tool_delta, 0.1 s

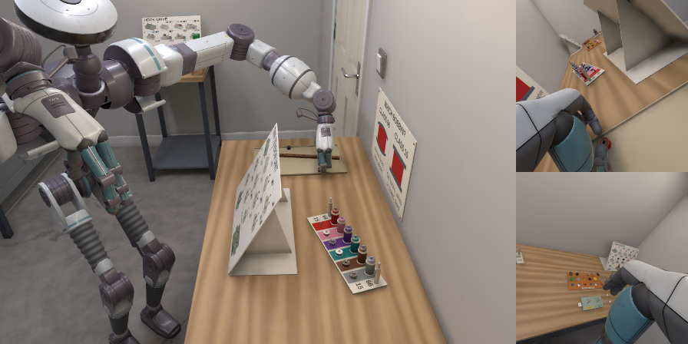R -295 374 576, 0 100 0, 77 0 -64, 119, tips 21 -14 152, 30 130 154, 6 130 155. L 210 826 1324, 0 100 -6, -2 6 100, 8, tips 24 -38 133, 26 -79 135, 9 -54 93. Base. Camera 1643, -2 53 85, 100 4 0

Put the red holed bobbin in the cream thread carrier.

R500500500i500500500m500500500 L500500505500500500501t500500500i500500500m500500499 B500500500
